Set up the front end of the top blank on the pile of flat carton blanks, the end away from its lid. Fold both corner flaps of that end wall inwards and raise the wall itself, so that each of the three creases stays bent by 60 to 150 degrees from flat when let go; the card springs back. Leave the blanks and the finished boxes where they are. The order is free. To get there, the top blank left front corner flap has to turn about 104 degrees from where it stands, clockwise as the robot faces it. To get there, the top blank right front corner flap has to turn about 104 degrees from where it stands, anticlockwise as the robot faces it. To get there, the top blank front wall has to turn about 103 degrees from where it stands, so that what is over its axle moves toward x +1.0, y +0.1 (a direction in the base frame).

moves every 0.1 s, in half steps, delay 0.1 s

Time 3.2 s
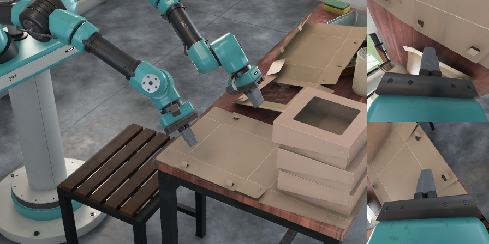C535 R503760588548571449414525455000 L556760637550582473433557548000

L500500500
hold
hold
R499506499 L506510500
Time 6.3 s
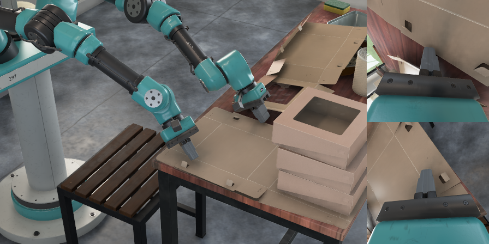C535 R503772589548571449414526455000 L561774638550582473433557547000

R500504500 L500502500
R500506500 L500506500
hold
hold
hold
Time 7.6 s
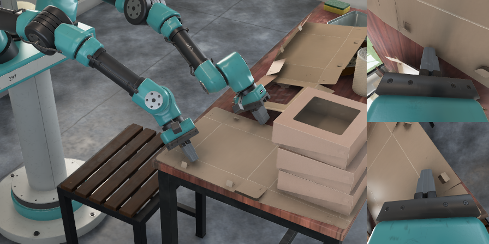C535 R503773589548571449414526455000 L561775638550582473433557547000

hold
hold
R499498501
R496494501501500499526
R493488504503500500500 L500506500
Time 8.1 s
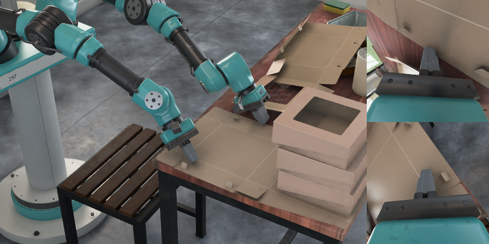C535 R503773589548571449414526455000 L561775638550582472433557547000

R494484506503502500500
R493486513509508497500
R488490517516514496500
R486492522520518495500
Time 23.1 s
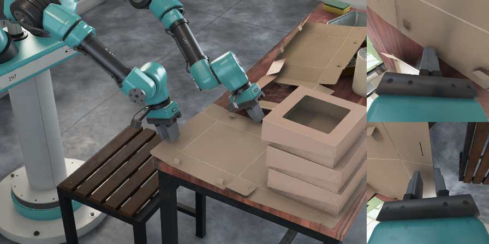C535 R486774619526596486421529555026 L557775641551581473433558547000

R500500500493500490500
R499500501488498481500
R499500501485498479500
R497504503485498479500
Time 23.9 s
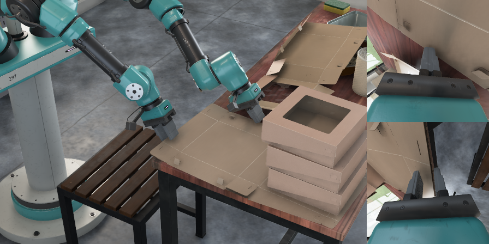C535 R485775620542587476428549549026 L557775641551581473433558547000

hold
hold
R500496500503500506500
R501492499507500510500
R504496496508498511500
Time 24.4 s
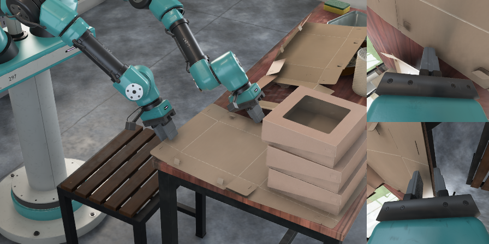C535 R485774620540589477426546550026 L557775641551581473433558547000

R507500493507498510500
R506498494504498507500
R504496496503498506500
R506496494503496503500 L501506499
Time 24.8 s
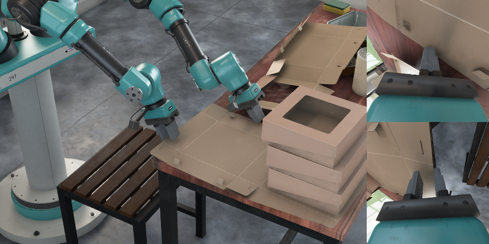C535 R486774619534592482423538551026 L557775641551581473433558547000

R509498492500496500500 L506506497
R513500487499496499500 L509506494
R514500483500494500500 L510506493
R514498483500494500500 L509506492
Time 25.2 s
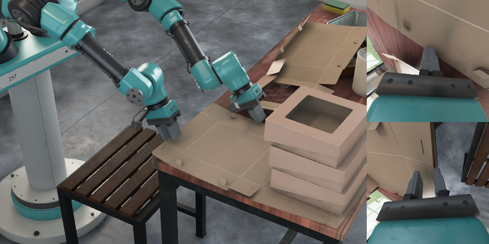C535 R488773617534593484421537549026 L559775640551581473433558547000

R513498485499496499500 L507506493
L504506496
hold
hold
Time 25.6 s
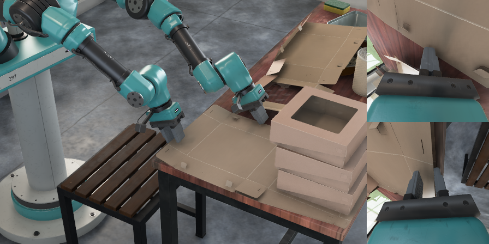C535 R490773615534593484420537546026 L560775639551581473433558547000

R506490500497498494500
R510476499494496489500
R514466495493498487500
R516466490492500489500
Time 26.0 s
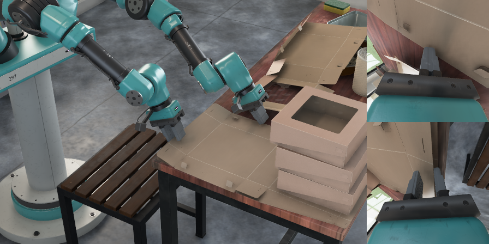C535 R491770614539590482421543544026 L560775639551581473433558547000

R517468489492502489500
R519470488493506487500
R523472483493508487500
R524476482492508489500
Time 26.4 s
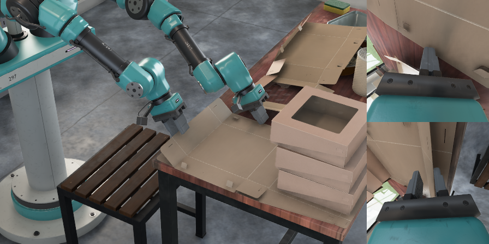C535 R495763612546585476427552544026 L560775639551581473433558547000

R527482482493508490500
R527488482493508490500
R527494482492506491500
R526500481492504491500
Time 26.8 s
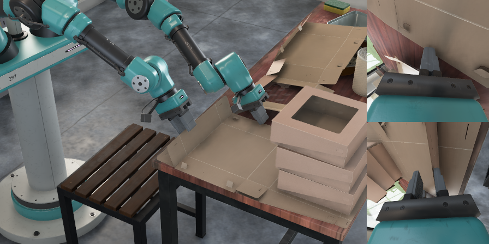C535 R500759608550580468434559545026 L560775639551581473433558547000

R526504481493504490500
R524506482493502490500 L500500500499500501500
R524510485492500491500 L503472503494504503500
R520510486493500493500 L503436506487506501500
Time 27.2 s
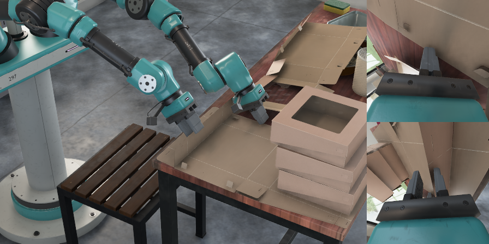C535 R506760604555575463439566543026 L560775639550581471433558547000

R516510490496500493500 L501414510483506503500
R511508492497502494500 L493416513484508504500
R503514497500502500500 L467430518490510507500
R494520503501500504500 L437454525496510513500
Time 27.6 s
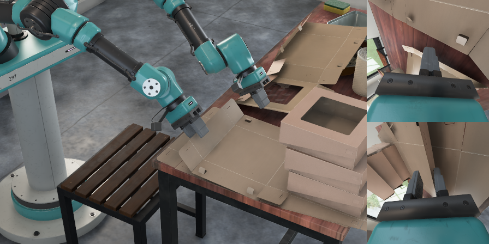C535 R509763602557572460442570541026 L559757641547579460435562544000

R486516508503500506500 L419478526503510517500
R477508517504500507500 L412496527507510518500
R464500526507500510500 L405504528508510517500
R456500532510500513500 L408504529510508516500
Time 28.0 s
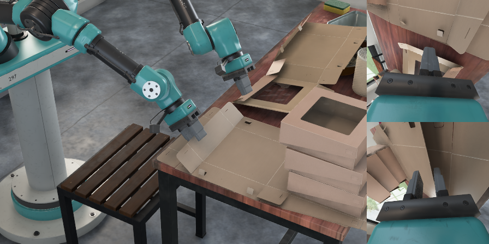C535 R505765604554575462438566543026 L542753647535584458431553550000

R451506533511500514500 L409504527507508516500
R456514532510500516500 L412506524504508516500
R466516525510500513500 L423518522503506514500
R473516518508500511500 L435532519501506513500
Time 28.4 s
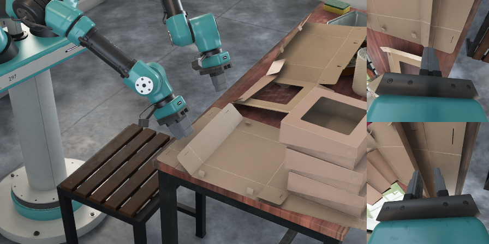C535 R495767611545583468432556548026 L523754652523589460429544555000

R481514510506500509500 L459548509500502511500
R490510507503500506500 L482558501500498508500
L497562497498496507500
L504552496497496506500
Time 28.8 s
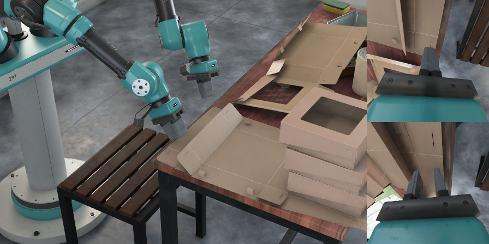C535 R491769614541587471429550550026 L515765654516590460426538556000

L506542497497496503500
L503530497497498503500
L501516499
hold
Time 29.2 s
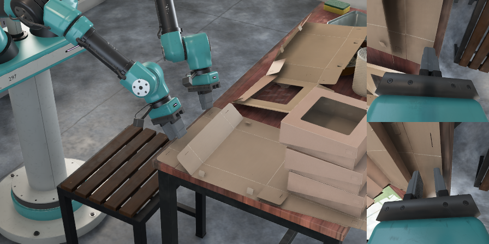C535 R491769614541587471429550550026 L516773654515590458424537553000

hold
hold
R506490492499498496500 L501486499501500499500
R514480480496498493500 L503472497501502496500
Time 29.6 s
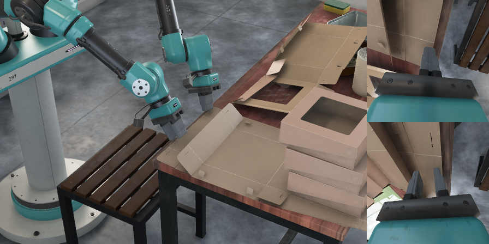C535 R492769613542586471429551549026 L516772653515590458424537553000

R527476468493498487500 L503458497502504493500
R539482462490496484490 L507452499503504492500
R543500464489496486500 L523450495503500492500
R546520469490496487487 L541456491503498489500
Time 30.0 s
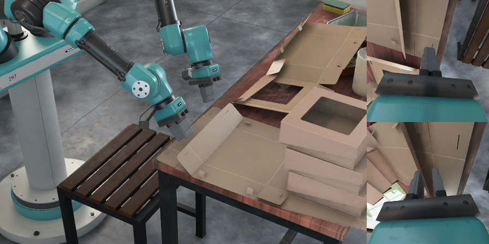C535 R500765605551579467434561544016 L519762653519589459427541555000

R540532475492496489500 L561470488503496486500
R530530482494498491500 L577486487502494484500
R517518489496498496500 L582496484500492486500
R507506496 L584500480499492484500
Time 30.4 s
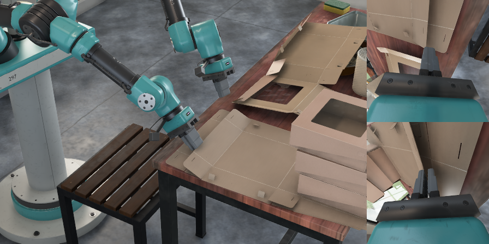C535 R506771601556575465437567539005 L534758650530587462430548553000

R496502504 L578510474497492483500
R489502511501502499500 L574522470497494483500
R479502518 L566528464497494483500
R471500525500504500500 L557530464500492483500
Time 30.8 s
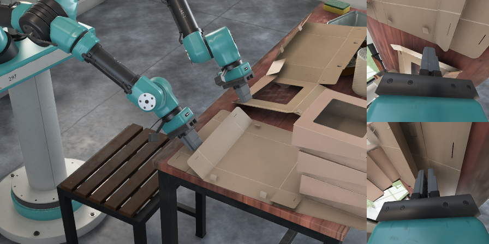C535 R504772604557574464438567540005 L550762644542582463434556549000

R466498531 L551530467502490484500
R463500533501504501500 L544526471502490484500
R464500532501504501500 L533520476503490486500
R469500528501504501500 L523516483500492489500
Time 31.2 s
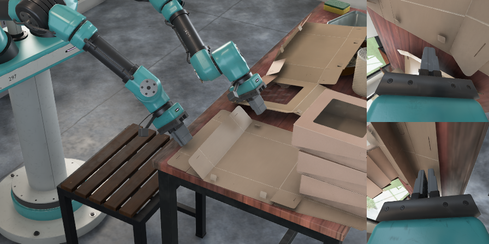C535 R496771610556574462439567542005 L559767638554578468436562546000

R477500522 L513508490499496493500
R484502515500502500500
R490500507 L501500499
hold
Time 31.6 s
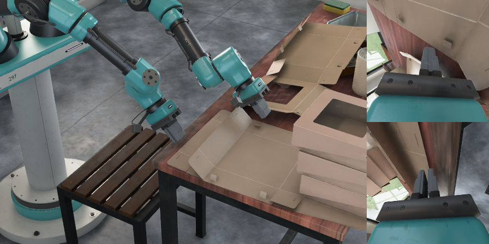C535 R492771613555574461440567543005 L561768636556576468438564544000

hold
hold
R519506488
R536510474
R539514471
